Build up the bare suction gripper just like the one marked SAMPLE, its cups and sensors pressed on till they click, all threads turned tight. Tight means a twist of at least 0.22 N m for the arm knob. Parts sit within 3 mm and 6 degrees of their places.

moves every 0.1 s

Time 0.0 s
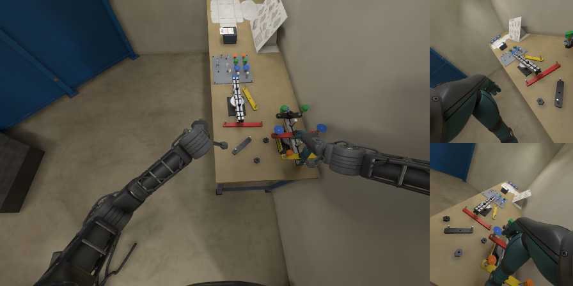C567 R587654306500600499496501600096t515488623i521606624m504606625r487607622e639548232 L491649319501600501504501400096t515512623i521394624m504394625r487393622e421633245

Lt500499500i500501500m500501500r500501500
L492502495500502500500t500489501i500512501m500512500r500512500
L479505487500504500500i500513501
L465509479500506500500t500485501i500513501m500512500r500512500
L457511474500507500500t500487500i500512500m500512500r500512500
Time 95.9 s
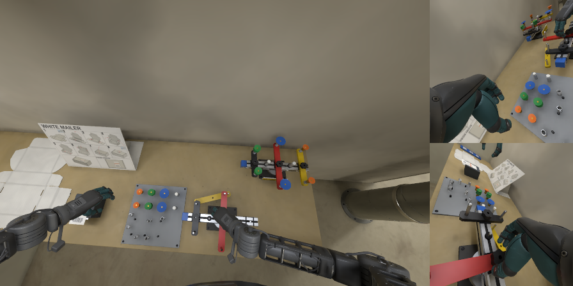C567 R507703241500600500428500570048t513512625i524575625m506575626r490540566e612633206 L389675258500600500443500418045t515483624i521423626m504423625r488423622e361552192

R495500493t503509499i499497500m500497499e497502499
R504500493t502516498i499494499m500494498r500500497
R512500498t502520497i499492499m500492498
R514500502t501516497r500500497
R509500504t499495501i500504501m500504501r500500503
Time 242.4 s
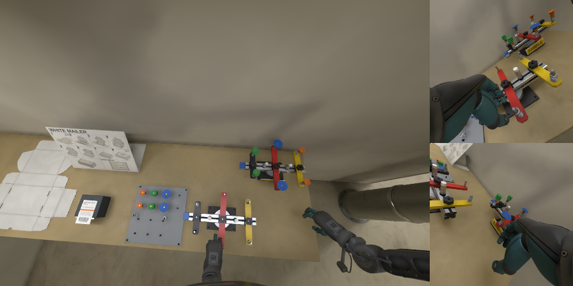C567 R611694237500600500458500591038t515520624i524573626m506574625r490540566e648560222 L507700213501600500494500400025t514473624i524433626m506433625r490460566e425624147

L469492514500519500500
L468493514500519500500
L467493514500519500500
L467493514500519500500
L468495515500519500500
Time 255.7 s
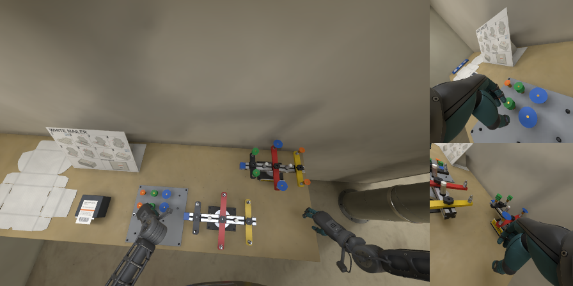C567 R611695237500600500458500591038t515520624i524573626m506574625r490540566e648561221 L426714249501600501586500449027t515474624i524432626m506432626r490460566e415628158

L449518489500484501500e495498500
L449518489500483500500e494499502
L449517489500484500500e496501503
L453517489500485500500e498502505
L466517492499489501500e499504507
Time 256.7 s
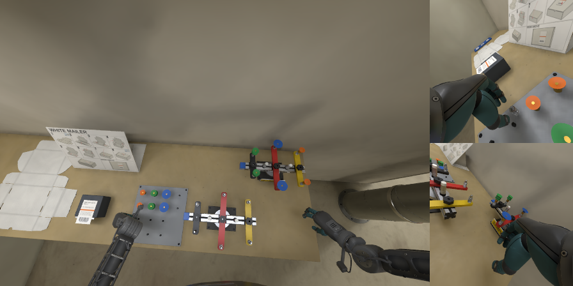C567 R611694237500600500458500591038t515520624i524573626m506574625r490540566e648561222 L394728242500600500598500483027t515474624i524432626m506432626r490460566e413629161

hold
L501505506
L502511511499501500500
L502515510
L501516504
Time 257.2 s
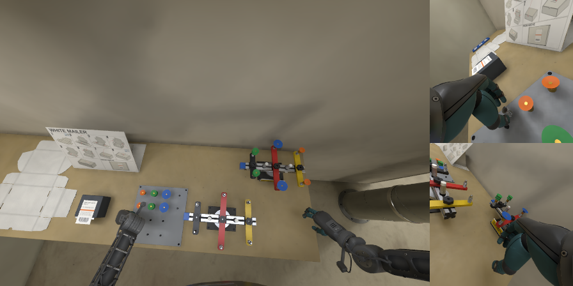C567 R611694237500600500458500591038t515520624i524573626m506574625r490540566e648561222 L394732245500600500598500482027t515474624i524432626m506432626r490460566e414632165

L500514500
L500509500
L499504500
L500501500
hold
Lt500493500i500507499m500507499
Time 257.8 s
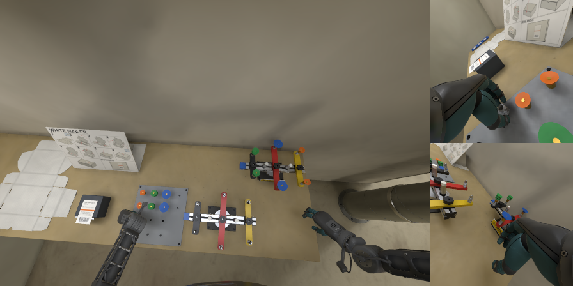C567 R611694237500600500458500591038t515520624i524573626m506574625r490540566e648561222 L394736245500600499598500482027t515474624i524432626m506432626r490460566e416634167

Lt500489500m500511499
Lt500494500m500506500
Lt500495500i499505500m500505500
Lt500501500m500503500
Li500502501
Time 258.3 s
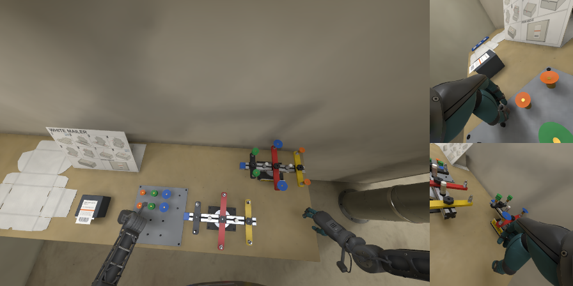C567 R611694237500600500458500591038t515520624i524573626m506574625r490540566e648561222 L394736245500600500598500482011t515467625i524440626m506441626r490460566e416634167

Lt501495498i500500499m500501499r500500499
Lr500500497
L501499500t500492498i499502499m500501499
L505491499500502500500t500495499m500503499r500500497
L513483497500506500500r500499498
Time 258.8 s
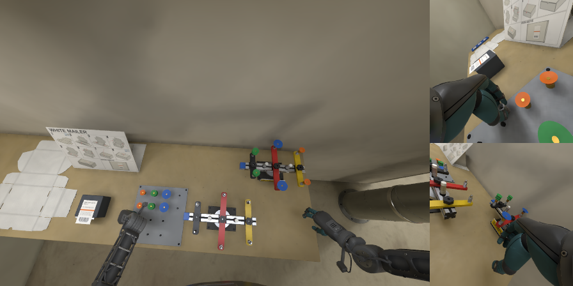C567 R611694237500600500458500591038t515520624i524573626m506574625r490540566e648561222 L395735245500600500598500481010t515465624i524439625m506441625r490460563e416633166

L525480494500512500500r500499498e493487482
L537480492500517500500e492484480
L543480491500519500500e494484481
L544481490500519500500e494485483
L543481490500519500500
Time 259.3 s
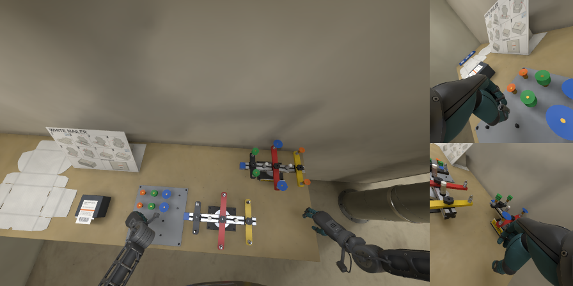C567 R611695237500600500458500591038t515520624i524573626m506574625r490540566e648561222 L414724241500600500588500453010t515466624i524440626m506442625r490459561e412626156

L543481490500520500500
L543481491500520499500
L544482491500519499500e493489493
L544481491500519500500e492491495
L543481491500520500500
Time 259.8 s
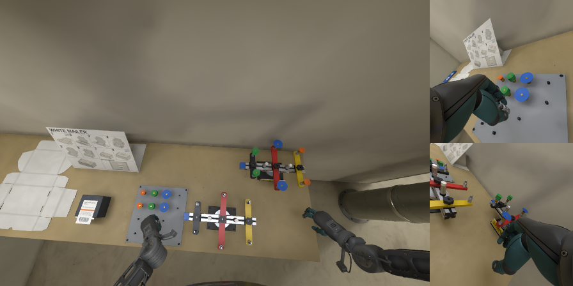C567 R611695237500600500458500591038t515520624i524573626m506574625r490540566e648561221 L437713236499600500566500425010t515466624i524440626m506442625r490459561e409620151

L543482490500520499500
L543482490500519499500
L544481490499519499500
L544481491499520500500e497500502
L543481491500520500500e497501503
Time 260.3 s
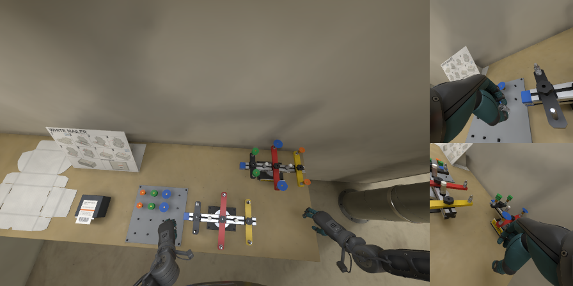C567 R611694237500600500458500591038t515520624i524573626m506574625r490540566e648561222 L460703231499600499535500406010t515466624i524440626m506442625r490459561e408618150

L543481491500519499500e500502503
L542482491500519499500e502504503
L539484492500517499500e503505503
L526494494500512500500t499496499i500503499m500502500
L514503497500506500500
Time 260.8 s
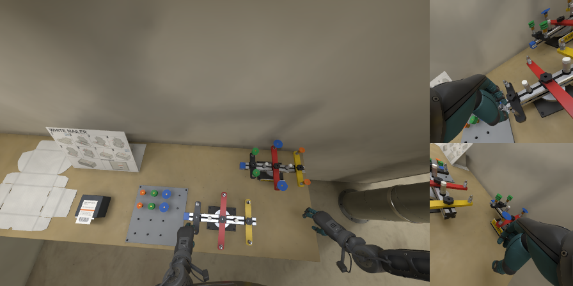C567 R611694237500600500458500591038t515520624i524573626m506574625r490540566e648561222 L479695226500600500507500400010t515466624i524440626m506442625r490459561e409620151

L505505499500503499500
L502502499
hold
hold
hold
hold
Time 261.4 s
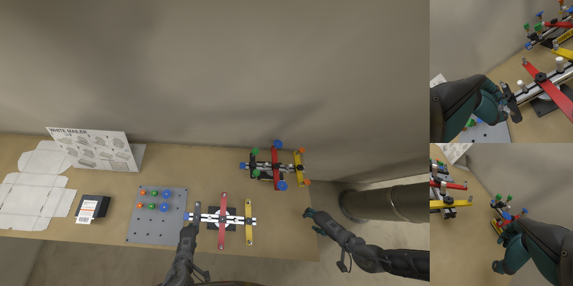C567 R611695237500600500458500591038t515520624i524573626m506574625r490540566e648561222 L482696226500600500503500400010t514466624i524440625m506442626r490459561e409620152

L500504503
L500507505500500499500
L500508504
L500509501
L501514500
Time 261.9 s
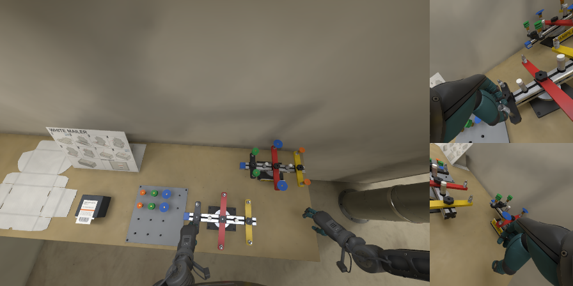C567 R611695237500600500458500591038t515520624i524573626m506574625r490540566e648561222 L482700227501600500502500400010t514466624i524440625m506442626r490459561e410622153

L500519500
L499523500
L500523500
L500514500
hold
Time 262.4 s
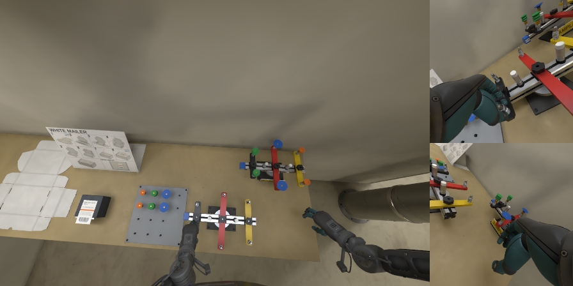C567 R611694237500600500458500591038t515520624i524573626m506574625r490540566e648561222 L482710227501600500502500400010t514466624i524440625m506442626r490459561e413625155

Lt501495499
hold
L500501500t501496499i500502499
Lt500499500i500501500m500501500
Lt499501500i500499500m500499500
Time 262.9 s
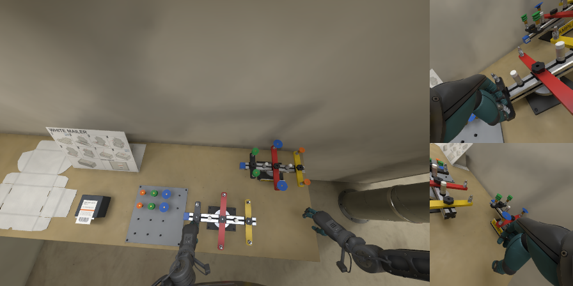C567 R611694237500600500458500591038t515520624i524573626m506574625r490540566e648561222 L482710227501600500502500400010t515466625i524440625m506442626r490459561e413625155

Lt499503500i500497500m500496500
Lt500504500i500496500m500495500
hold
Li500499500m500497500r500500502
Lr500501503
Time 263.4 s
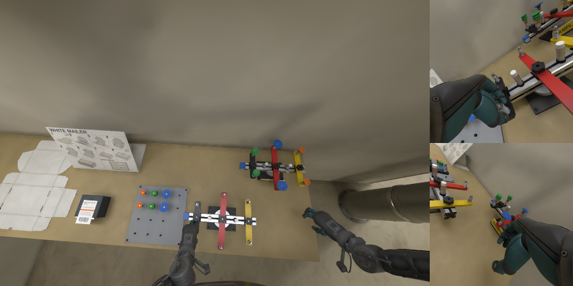C567 R611694237500600500458500591038t515520624i524573626m506574625r490540566e648561222 L482710227501600500502500400019t515470625i524436625m506436626r490459562e413625155

L500497500t500504500i499496500m500495499r500501504
L499486500t500510500i499489500m500489499
L495476501r500500502
L480482507e477490504
L462496514500501500500m500498500
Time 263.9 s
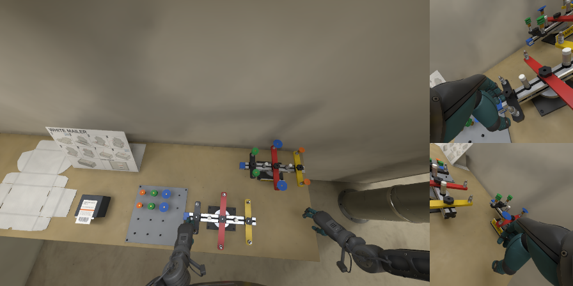C567 R611694236500600500458500591038t515520624i524573626m506574625r490540566e648561222 L476703229501600500502500400039t514480625i523426625m506425625r490460566e408622154

L452507518
L451511518500501500500
L451513517500502500500
L450513518e469484520
L450513518500501501500e472484520
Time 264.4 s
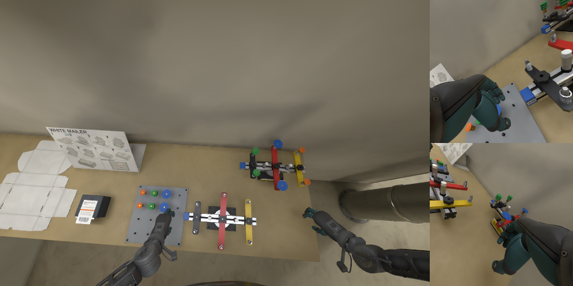C567 R611694237500600500458500591038t515520624i524573626m506574625r490540566e648561222 L450709238501600500499500400040t514480625i523425625m506425625r490460566e390614164

L451513518500501501500e475484519
L451513517500502500500e479485517
L451513517e482486516
L451513517500501501500e485488516
L451513517500502501500e487490515
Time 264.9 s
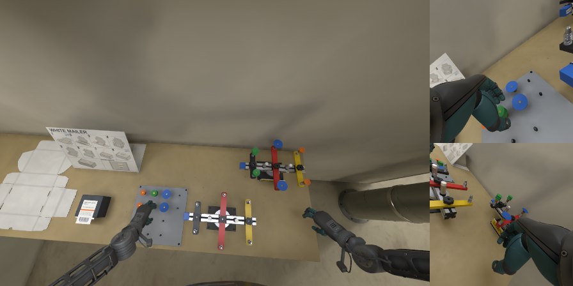C567 R611695237500600500458500591038t515520624i524573626m506574625r490540566e648561222 L424717247500600500497500400040t514480625i523425625m506425625r490460566e379606173

L451513517e490493514
L451513517500501500500e492495514
L453513517500501500500e495498513
L457513515500501500500e497502511
L470514510500501501500e501507508
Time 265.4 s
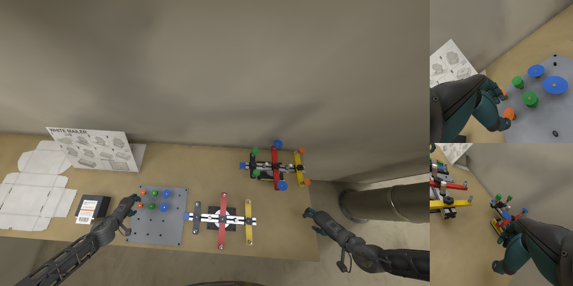C567 R611695237500600500458500591038t515520624i524573626m506574625r490540566e648561222 L399724256500600499494499400040t514480625i523425625m506425625r490460566e376604180

L483515505e505510504
L494510502e505508501
Le502503500
hold
hold
hold
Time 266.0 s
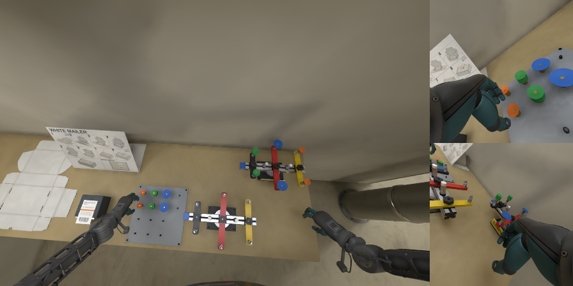C567 R611694237500600500458500591038t515520624i524573626m506574625r490540566e648561222 L397727257499600499494499400040t514480625i523425625m506425625r490460566e377607181

L506506499501501499500
L511513499
L510517498
L504516500
L500513500
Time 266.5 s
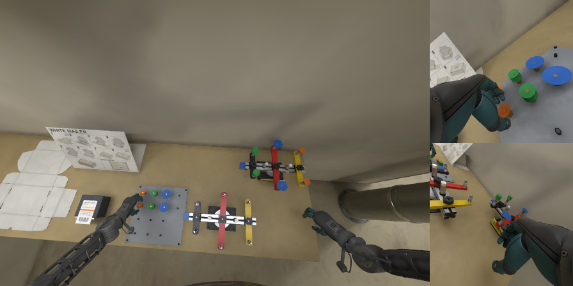C567 R611694237500600500458500591038t515520624i524573626m506574625r490540566e648561222 L400733257500600500493500400040t514480625i523425625m506425625r490460566e382614180

L500509500
L500505500
hold
L500500500
Lt501494500i500504500m500504500
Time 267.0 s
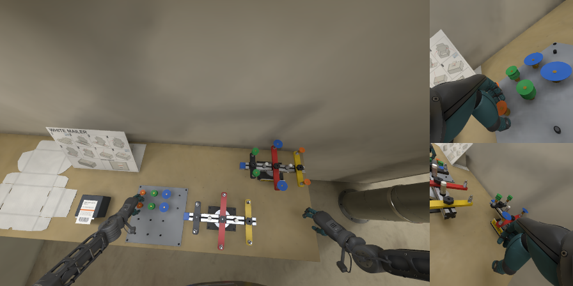C567 R611694237500600500458500591038t515520624i524573626m506574625r490540566e648561222 L400736257500600500493500400040t514480625i523425625m506425625r490460566e384616180

hold
Lt500494500i500505500m500504500
Lt500495500i500505500m500504500
Lt500495500m500504500
Lt500495500i500504500m500504500
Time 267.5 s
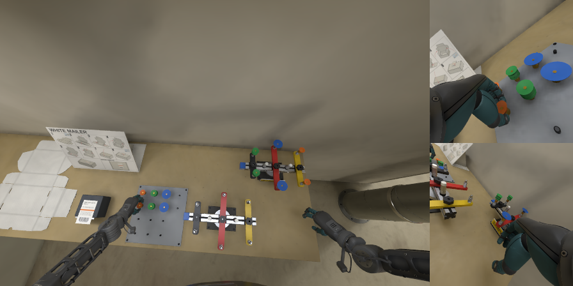C567 R611694237500600500458500591038t515520624i524573626m506574625r490540566e648561222 L400736257500600500493500400024t515471625i523433625m506432625r490460566e384616180

Lt500495500i500505500m500504500
Lt500496500m500504500
Lt500495500i500505500m500504500
Lt500500499i501500500m500504501
Li500499500m500502500
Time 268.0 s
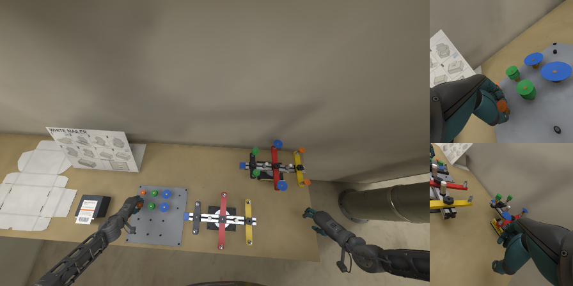C567 R611694237500600500458500591038t515520624i524573626m506574625r490540566e648561222 L400736257500600500493500400017t515469625i524436626m506437626r490460566e384616180

Lt500494498i500503499m500501499r500500499
L500498500t501491498i499504499m500501498r500500497
L500489500t500494499i500503499m500500499
L501479500m500502499r500500497
L510472497500501500500r500499498
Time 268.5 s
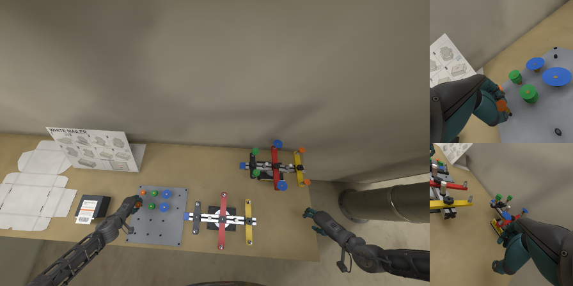C567 R611694237500600500458500591038t515520624i524573626m506574625r490540566e648561222 L401730257500600500493500400015t515467624i524436625m506436625r490460562e381612180

L522469494500503500500r500499498e484475499
L533468491500504500500e486476499
L539470489501504500500e490481498
L545475486501505500500t501496499i499503499r500500499e495490496
L548480486501506499500t502495499
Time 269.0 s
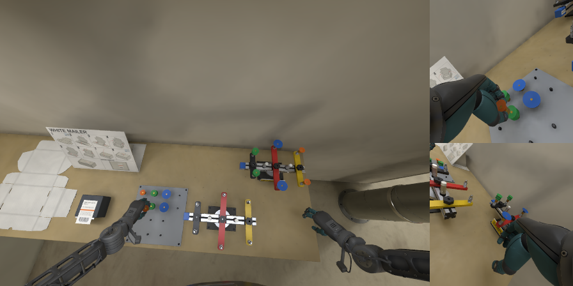C567 R611695237500600500458500591038t515520624i524573626m506574625r490540566e648561222 L420714251500600502485502401015t515467624i524437625m506437625r490459561e375602178

L550482486500506499500m500503499r500500499
L550482485500505500500
L550482486501505500500t501495499r500499499
L550483485501506499500t500495499
L549483486501506499500e510512494
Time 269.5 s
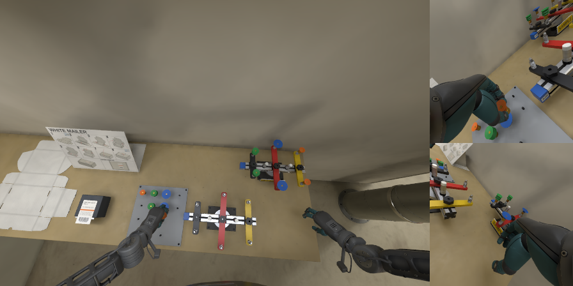C567 R611694237500600500458500591038t515520624i524573626m506574625r490540566e648560222 L447705243501600503475503403015t515467624i524437625m506437625r490458559e378605174

L549482486500505500500e513515494
L550482486500505500500e516518492
L551483484500506499500e519519490
L550483485501506499500e522520490
L549483486501506500500e525521489
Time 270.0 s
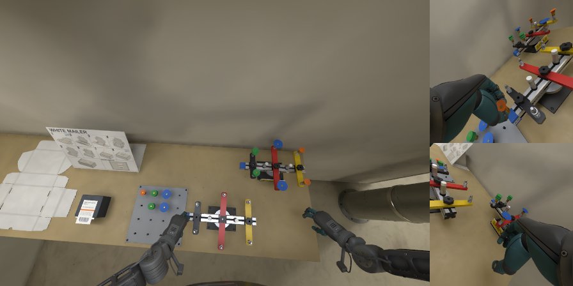C567 R611694237500600500458500591038t515520624i524573626m506574625r490540566e648561222 L473695235502600504466504406015t515467624i524437625m506437625r490458559e387615170

L550487485501506500500e529523489
L552492485500506499500e533524490
L552497485500505499500e536524491
L552500485501505499500e538522492
L553501484501506499500e539520493
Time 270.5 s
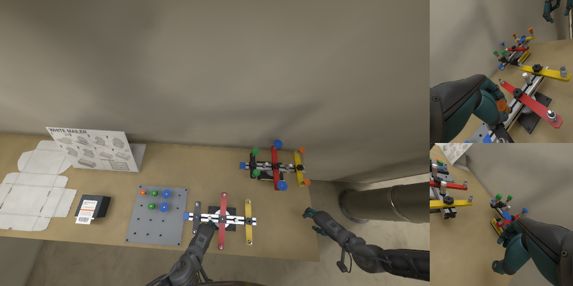C567 R611694236500600500458500591038t515520624i524573626m506574625r490540566e648560222 L500692227503600505457506410015t515467624i524437625m506437625r490458559e405627164

L553501484500506499500e540517495
L552501484500506499500e540515496
L552501484501506499500e540513498
L552501484501506499500e540512499
L552500485500506499500e540510501
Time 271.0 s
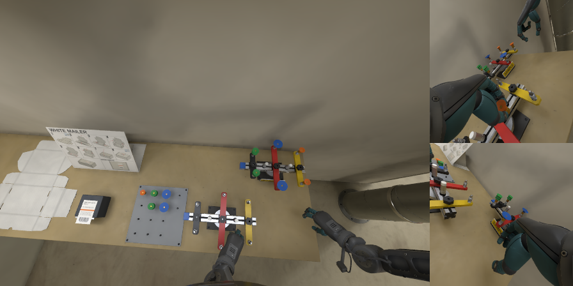C567 R611694237500600500458500591038t515520624i524573626m506574625r490540566e648561222 L529693219504600506447507415015t515467624i524437625m506437625r490458559e426635162

L550500486500505500500e539508502
L544501487501505500500
L530506490
L515510495500502499500
L506508499
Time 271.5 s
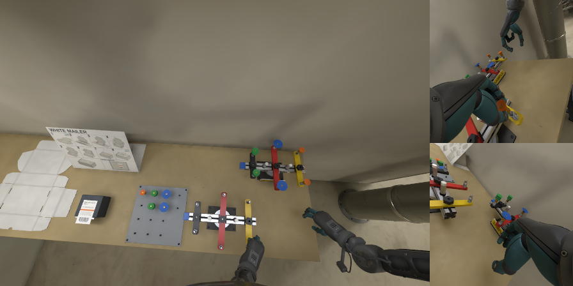C567 R611694237500600500458500591038t515520624i524573626m506574625r490540566e648561222 L545696214504600507442508419015t515467624i524437625m506437625r490458559e442637163

hold
hold
hold
hold
L501502501500500501500
L502505503501500502500
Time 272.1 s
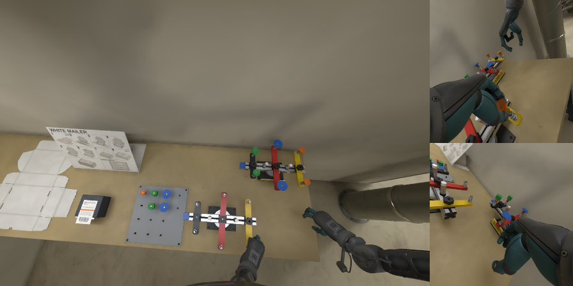C567 R611694237500600500458500591038t515520624i524573626m506574625r490540566e648561222 L545696214504600506442508419015t515467624i524437625m506437625r490458559e442638164

L502507503501500502500
L500508501
L499509500
L499510500t501496499i500502500m500502499
Lt500499500i500501500m500501500
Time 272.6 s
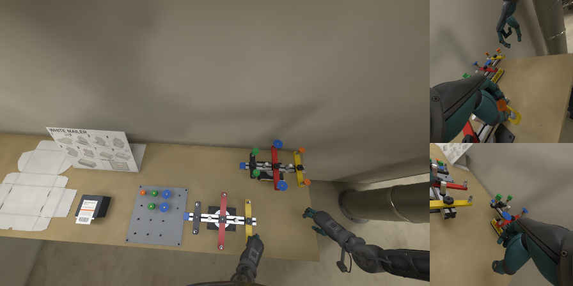C567 R611694237500600500458500591038t515520624i524573626m506574625r490540566e648561222 L546701215503600507442508419015t515467624i524436625m507437625r490458559e444638165

L500502500t500501500i500499500m500499500
Lt500504500i500497500m500497500
Lt500505500i500495500m500495500
Lt500515500i500487500m500486500r500501503
Lt500512500i500490500m500489500r500501505
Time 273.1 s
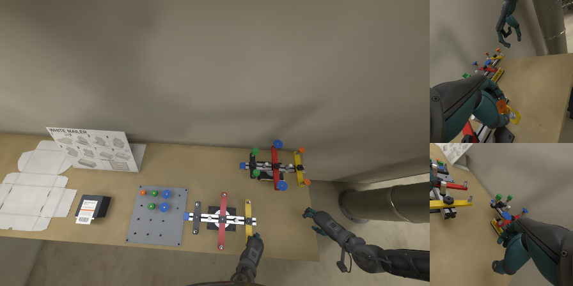C567 R611694237500600500458500591038t515520624i524573626m506574625r490540566e648561222 L546701215503600507442507419034t515476625i524427625m507427625r490458561e444638165

Lt500509500i500494500m500494500
Lr500501504
hold
hold
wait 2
L501488501
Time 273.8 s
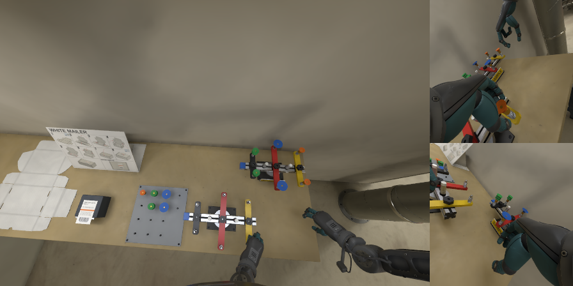C567 R611694237500600500458500591038t515520624i524573626m506574625r490540566e648561222 L546701215502600507442507419043t515482624i524424625m507424625r490460566e444638165

L503478504499500501500
L510483513496500502500
L515495521493500502500
L512503518
L504508508497500501500
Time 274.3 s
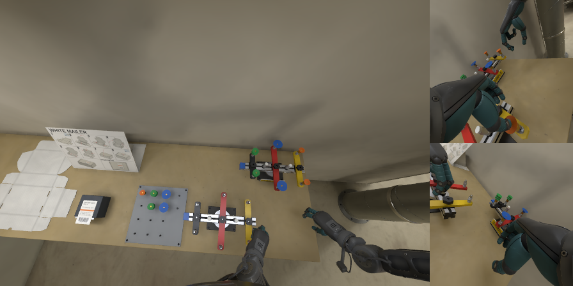C567 R611694237500600500458500591038t515520624i524573626m506574625r490540566e648561221 L550696221500600501442501419043t515482624i524424625m507424625r490460566e451639167

L499512500
L498512500
L497512499
L496511499
Lt501496500
